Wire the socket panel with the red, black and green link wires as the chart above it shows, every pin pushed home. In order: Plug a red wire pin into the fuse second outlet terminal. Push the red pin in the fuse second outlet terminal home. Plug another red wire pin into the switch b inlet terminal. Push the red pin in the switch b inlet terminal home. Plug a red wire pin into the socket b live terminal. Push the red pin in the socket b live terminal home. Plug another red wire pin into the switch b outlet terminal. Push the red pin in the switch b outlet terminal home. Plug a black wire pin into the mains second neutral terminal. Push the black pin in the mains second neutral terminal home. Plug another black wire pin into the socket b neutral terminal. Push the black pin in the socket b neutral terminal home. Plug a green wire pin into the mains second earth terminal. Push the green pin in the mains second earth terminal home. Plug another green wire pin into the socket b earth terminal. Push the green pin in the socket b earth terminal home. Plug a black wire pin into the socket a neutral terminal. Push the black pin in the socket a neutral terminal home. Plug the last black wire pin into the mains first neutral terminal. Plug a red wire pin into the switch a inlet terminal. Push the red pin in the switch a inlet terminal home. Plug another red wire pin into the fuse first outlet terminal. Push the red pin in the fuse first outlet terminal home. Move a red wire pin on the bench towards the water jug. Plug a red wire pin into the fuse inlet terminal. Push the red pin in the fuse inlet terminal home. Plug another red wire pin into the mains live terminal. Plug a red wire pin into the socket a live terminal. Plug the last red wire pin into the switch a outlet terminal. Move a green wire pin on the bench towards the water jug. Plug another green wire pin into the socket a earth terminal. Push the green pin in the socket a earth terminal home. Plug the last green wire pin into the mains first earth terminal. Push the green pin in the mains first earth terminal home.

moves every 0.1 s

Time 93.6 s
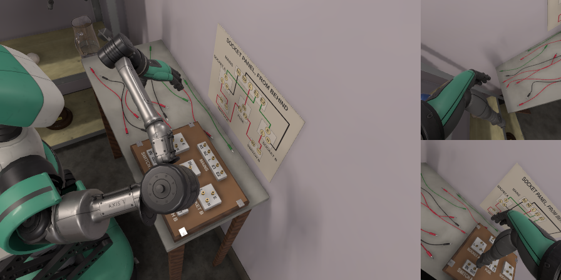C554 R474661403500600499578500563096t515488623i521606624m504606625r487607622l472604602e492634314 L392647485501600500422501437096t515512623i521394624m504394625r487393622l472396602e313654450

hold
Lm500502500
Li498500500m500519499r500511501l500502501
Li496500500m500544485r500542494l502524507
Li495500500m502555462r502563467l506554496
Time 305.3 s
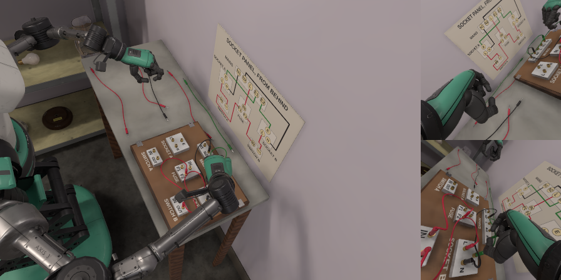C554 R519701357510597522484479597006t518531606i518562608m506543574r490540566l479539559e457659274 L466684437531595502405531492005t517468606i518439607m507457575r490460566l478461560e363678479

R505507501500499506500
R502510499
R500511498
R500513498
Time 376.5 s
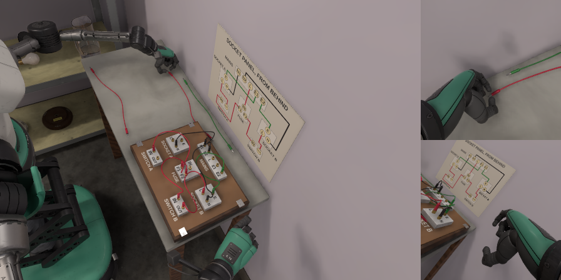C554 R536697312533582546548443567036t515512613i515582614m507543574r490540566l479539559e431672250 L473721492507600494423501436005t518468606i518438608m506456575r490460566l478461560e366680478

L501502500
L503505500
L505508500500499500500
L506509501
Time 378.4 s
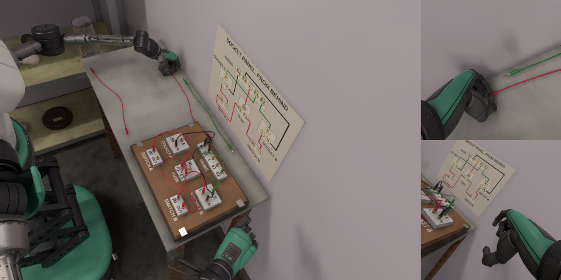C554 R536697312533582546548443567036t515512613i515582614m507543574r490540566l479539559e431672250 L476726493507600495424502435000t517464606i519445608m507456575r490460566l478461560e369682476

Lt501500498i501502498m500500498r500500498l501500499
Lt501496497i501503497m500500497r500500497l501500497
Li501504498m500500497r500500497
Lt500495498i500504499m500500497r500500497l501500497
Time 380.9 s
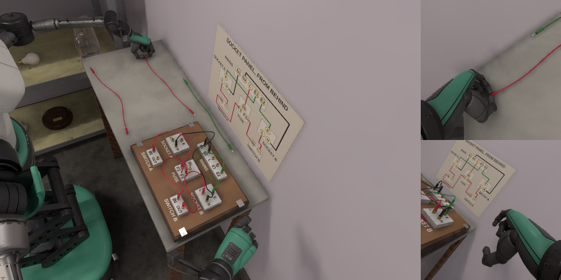C554 R536697312533582546548443567036t515512613i515582614m507543574r490540566l479539559e431672250 L446725515506600494413502450000t518463605i519445607m507455563r490458556l478459551e340678483

Lt500497499i500503498
Lt501500500i500501500
Lt500501500i500499500
Lt500502500i500498500
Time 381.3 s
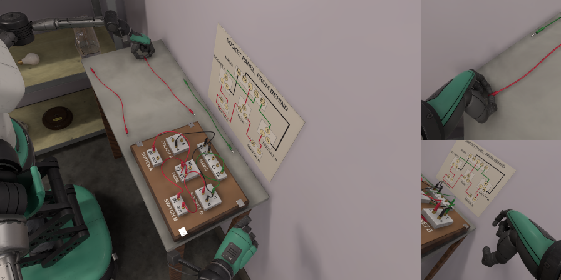C554 R536697312533582546548443567036t515512613i515582614m507543574r490540566l479539559e431672250 L446725514506600494413502450000t518464605i519445608m507455563r490458556l478459551e340678482

Lt500503500i500497500
Lt500504500i500495500m500500501r500500501l500500501
Li499495500m500501505r500500503
Lt499501501m500500506r500501503l501502505
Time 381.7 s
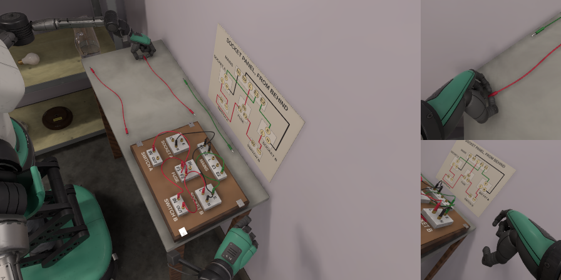C554 R536697312533582546548443567036t515512613i515582614m507543574r490540566l479539559e431672250 L446725514506600494413502450004t518467605i519440608m507455565r490458557l478459552e340678483

Lm500500506r500502507l500501503
Lt500500501m499500506l501503504
L500497500m500501504l501502503
L500494500500501500500m500501503r500500502l501501503
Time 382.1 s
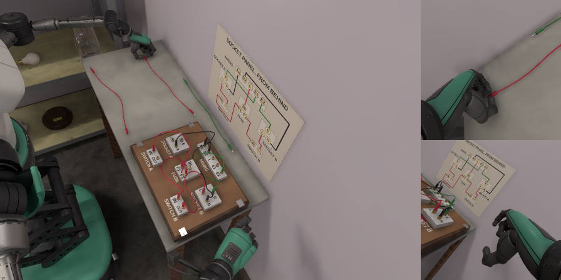C554 R536697312533582546548443567036t515512613i515582614m507543574r490540566l479539559e431672250 L446725515506600494413502450005t518467606i518438608m506456572r490460564l479462557e340678483

L500491499r500500502
L501488497m500500501
L505487491l500499501
L511487483
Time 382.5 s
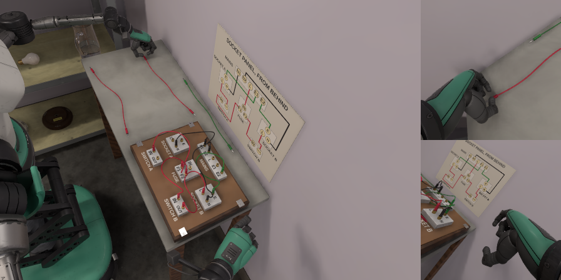C554 R536697312533582546548443567036t515512613i515582614m507543574r490540566l479539559e431672250 L447720512506600494413502451005t518468606i518438608m507457574r490460566l479461559e341677483

L517488472m500500501
L523490462500500501500
L526491456e523500498
L527491454e526499497
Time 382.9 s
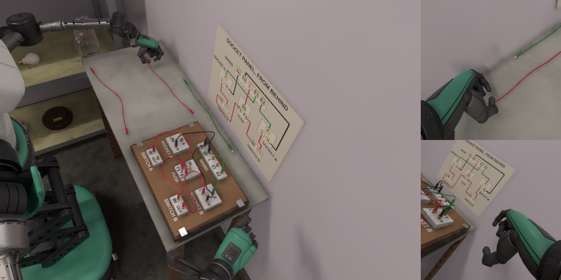C554 R536697312533582546548443567036t515512613i515582614m507543574r490540566l479539559e431672250 L456716499505600494413501451005t518468606i518438608m507457574r490460566l478461559e348678482

L527491453e529501495
L527492453e532502493
L528492453e533501492
L528491453500501500500e534499490
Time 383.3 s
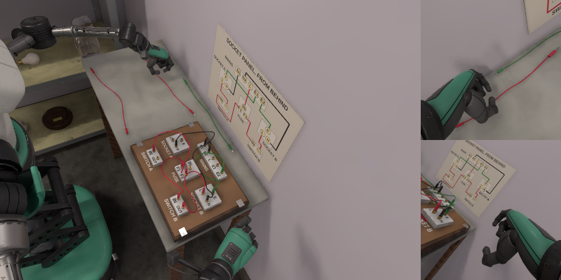C554 R536697312533582546548443567036t515512613i515582614m507543574r490540566l479539559e431672250 L470713477505600494413501451005t518468606i518438608m507457574r490460566l478461559e361678480

L527491453
L527491453500500501500
L527492453
L528491453
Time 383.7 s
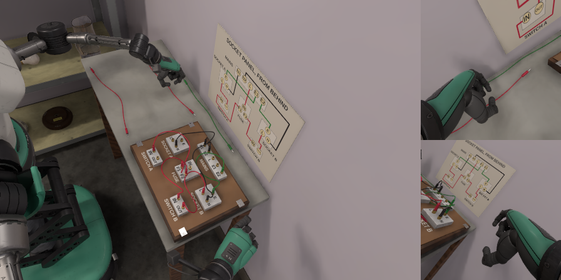C554 R536697312533582546548443567036t515512613i515582614m507543574r490540566l479539559e431672250 L482709458503600493413500451005t518468606i518438608m507457574r490460566l478461559e376678474

L526492456e534494478
L523492460501500500500e530492478
L518494468
L513496478
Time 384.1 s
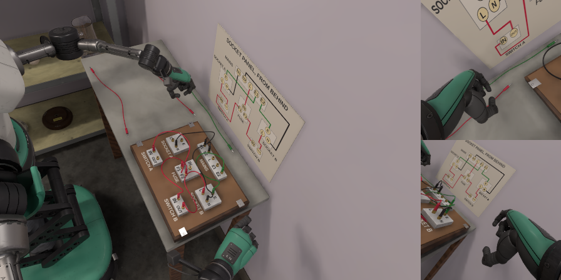C554 R536697312533582546548443567036t515512613i515582614m507543574r490540566l479539559e431672250 L492706443503600494413500451005t518468606i518438608m507457574r490460566l478461559e389675465

L507498488
hold
L500499499
hold
hold
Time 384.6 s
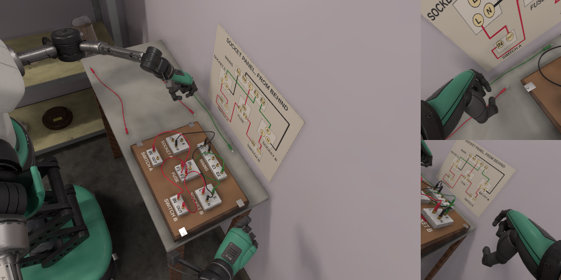C554 R536697312533582546548443567036t515512613i515582614m507543574r490540566l479539559e431672250 L493706441503600494413500451005t518468606i518438608m507457574r490460566l478461559e392675463

Rt501505494i501495494 L501503500500499500500
R499500501t502511494i502489494 L503508501500496500500
Rt502511495i502489495 L505515500499492499500
Rt501510498i501491498 L507520500499490499500
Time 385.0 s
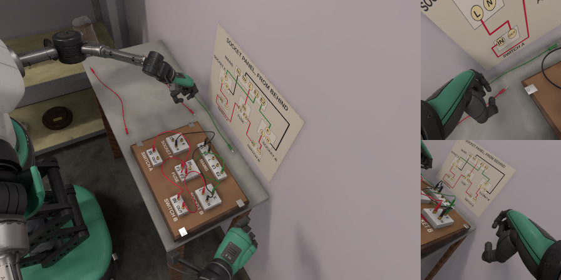C554 R536697312533582546548443567020t517522607i517571608m507543574r490540566l479539559e431672250 L494710441504600493417500445005t518468606i518438608m507457574r490460566l478461559e393676462

Rt501509500i501490500 L508523500500489499500
Rt501506500i501495500 L508523500500490499500
Rt501504500i501495500 L505520500500492499500
Rt500501500i500499500 L503515500500495499500
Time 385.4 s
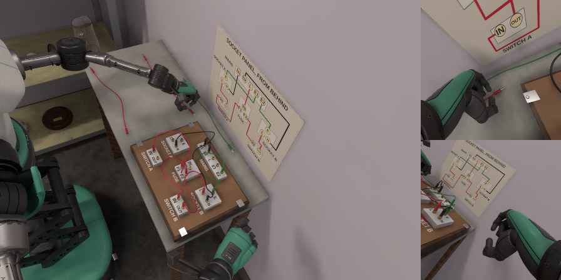C554 R536697312533582546548443567009t518530607i518564608m507543574r490540566l479539559e431672250 L497719441506600494425501434005t518468606i518438608m507457574r490460566l478461559e395680458

Rt499497499i500495499m500500499l500500499 L501508500
Rt500498500i500498500m500500501l500499500 L500504500
Rt500502500i500500501l500500501
Rt501505499i501497499m500500499r500500499l500500499 L500500500
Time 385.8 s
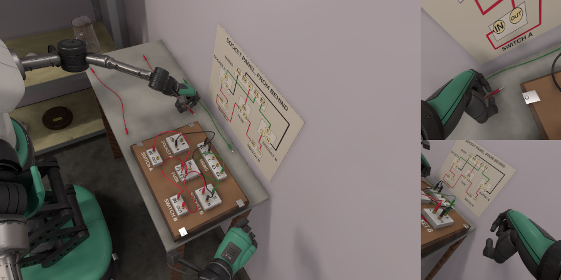C554 R536697312533582546548443567008t517530607i518562608m507543574r490540566l479539560e431672250 L498721441506600494425501434005t518468606i518438608m507457574r490460566l478461559e396681457

Rt500502500i500499500m500501500r500500501l501500500 L500500500
Rt500501499i500498499
Rt500501501i500502501l500500501
Rt500501500i500501500
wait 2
L501502501
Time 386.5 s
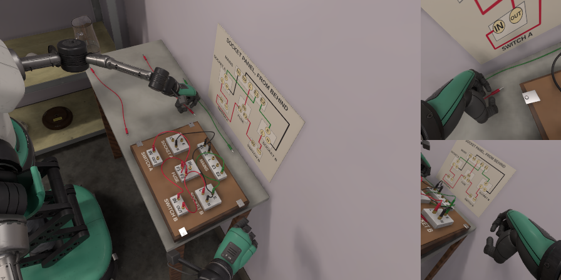C554 R536697312533582546548443567005t518532606i518561607m507544574r490540566l479539560e431672250 L498721441506600494425501434005t518468606i518438608m507457574r490460566l478461559e396681457

L503504502e502498499
L505507503
L505508503
L504509502
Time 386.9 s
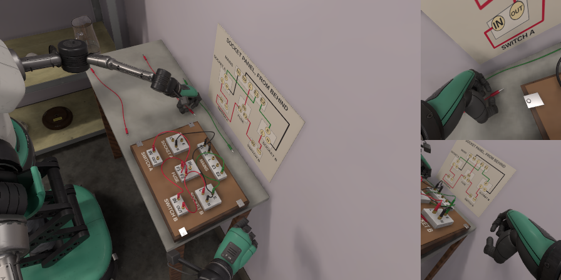C554 R536697312533582546548443567005t518532606i518561607m507544574r490540566l478539560e431672250 L499724442506600494425501434005t518468606i518438608m507457574r490460566l478461559e396681457

L503507501
L501505501
L500503501
L500502501
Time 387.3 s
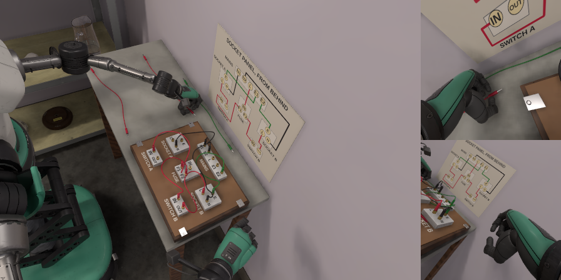C554 R536697312533582546548443567005t518532606i518561607m507544574r490540566l478539560e431672250 L500726442507600494425501434005t518467606i518438607m507457574r490460566l478461559e397682456

hold
hold
Lt500496500i501504500
L500501501
Li501504500
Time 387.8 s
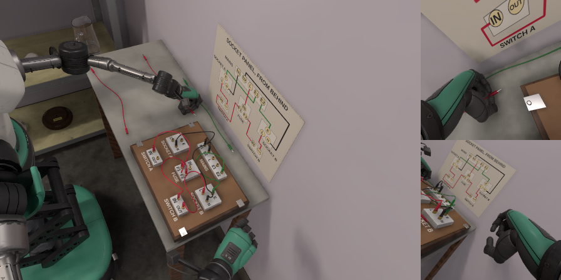C554 R536697312533582546548443567005t518532606i518561607m507544574r490540566l478539560e431672250 L500726443507600494425501434000t518465606i519442607m507457574r490460566l478461559e397682456

Lt500498501i500504501
Li500504501
Lt500498500i500504500
Lt500501499i500501499
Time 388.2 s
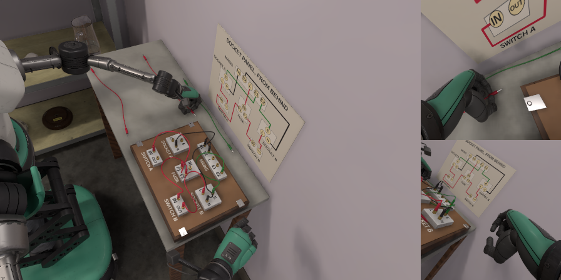C554 R536697312533582546548443567005t518532606i518561607m507544574r490540566l478539560e431672250 L500726443507600494425501434000t518463607i519445608m507457574r490460566l478461559e397682456

Lt500499498i500502498m500500498r500499498l500500499
Lt501496497i501504497m500500497r500500497l501500497
Lm500500497
Lt501495498i501505498m500500497r500500497l501499497
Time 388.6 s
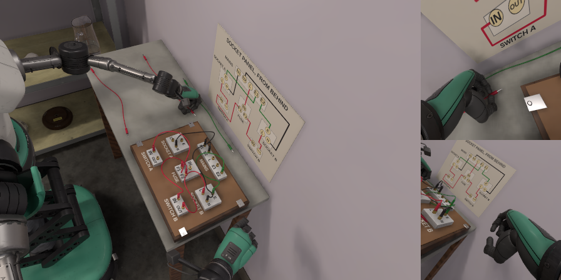C554 R536697312533582546548443567005t518532606i518561607m507544574r490540566l478539560e431672250 L500726443507600494425501434000t518463605i519445607m507457571r490460563l479461556e397682456

Lt500495498m500500497r500500497
Lm500500497l500500498
Lm500500497r500500497l500500498
Lm500500497l500500498
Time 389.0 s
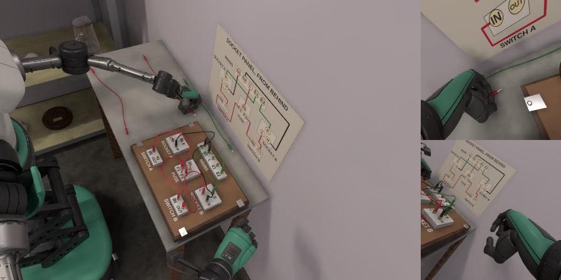C554 R536697312533582546548443567005t518532606i518561607m507544574r490540566l478539560e431672250 L500726443507600494425501434000t518463605i519446607m507456568r490460560l479460554e397682456

Lm500500497r500499497l500499498
hold
Lm500500497r500499498l500499498
hold
L500499500
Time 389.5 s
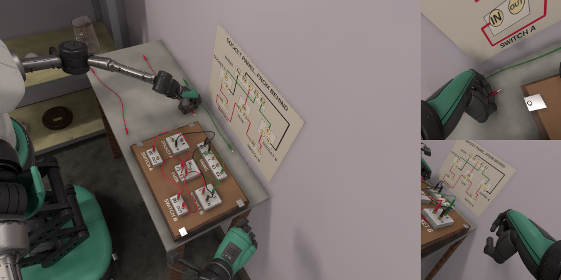C554 R536697312533582546548443567005t518532606i518561607m507544574r490540566l478539560e431672250 L500726443507600494425501434000t518463605i519446607m507456564r490459557l478459552e397682456

L500496500m500498499r500499499
L500490499501501500500
L500484497503503500500
L500478493505506499500i501506497r499498499
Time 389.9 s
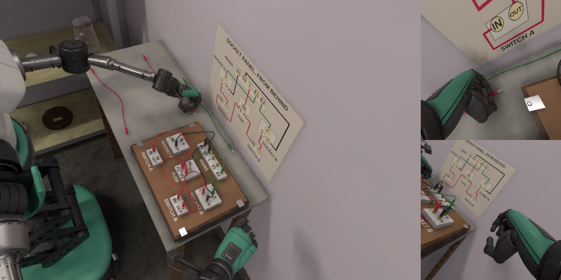C554 R536697312533582546548443567005t518532606i518561607m507544574r490540566l478539560e431672250 L500723442506600496424502435000t518463605i519446607m507455563r490458556l478459551e397681456

L500474488507509499500
L501471485509512499500
L501470482511514500500e504482499
L501469482512515500500
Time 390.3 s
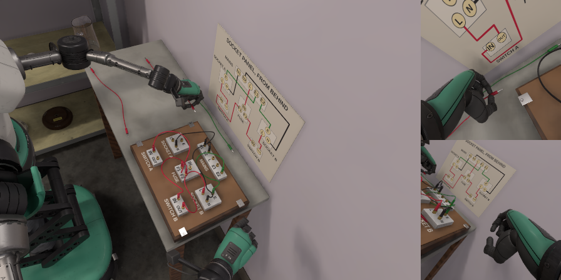C554 R536697312533582546548443567005t518532606i518561607m507544574r490540566l478539560e431672250 L501711437507599507415510449000t518463605i519446607m507455563r490457556l478459551e398675456

L501469481512516499500
L501470480512516499500
L501471480512516499500
L501474478512516499500
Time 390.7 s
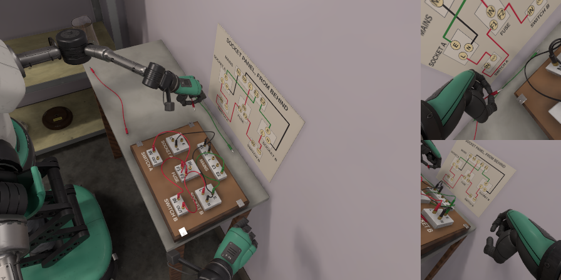C554 R536697312533582546548443567005t518532606i518561607m507544574r490540566l478539560e431672250 L502699429511597523406518472000t518463605i519446607m507455563r490457556l478459551e400669455

L501480476512516499500
L501487472512516499500
L501493468512516499500e507490490
L501497465512516499500
